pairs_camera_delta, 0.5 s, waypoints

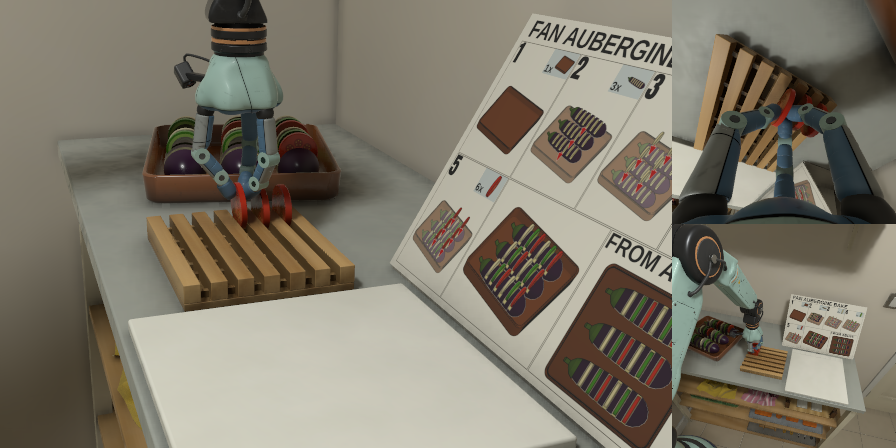R -108 -43 973, -3 94 33, 93 -9 35, 6, tips 0 -12 147, 9 7 146, -8 6 146. Base. Camera 346, 2 -94 -33

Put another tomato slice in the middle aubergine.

position x=+11 y=-71 z=+4 rotation rx=+0.1 ry=-9.1 rz=-2.8 grip=-6 thumb thumb_x=+0 thumb_y=+6 thumb_z=-2 index index_x=-2 index_y=-4 index_z=-2 middle middle_x=+2 middle_y=-5 middle_z=-2 | base forward=+0 left=+0 turn_left=+0.0
